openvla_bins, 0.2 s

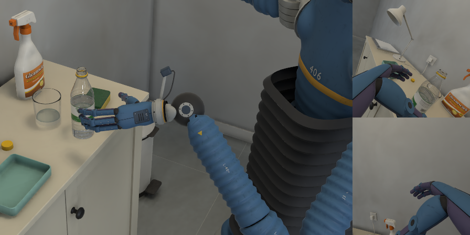R -136 -538 1502, -65 72 -25, -76 -64 13, 116, tips 15 -27 139, 23 111 142, 6 111 142, -11 111 137. L -195 -35 1421, -74 -18 65, 66 -38 65, 116, tips 15 27 139, 23 -111 142, 6 -111 142, -11 -112 137. Camera 953, 8 -81 -59

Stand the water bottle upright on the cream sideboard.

128 128 128 128 128 128 255 128 128 128 128 128 128 128 128 128 128 128 128 150 121 103 128 128 128 255 128 128 128 128 128 128 128 128 128 128 128 128
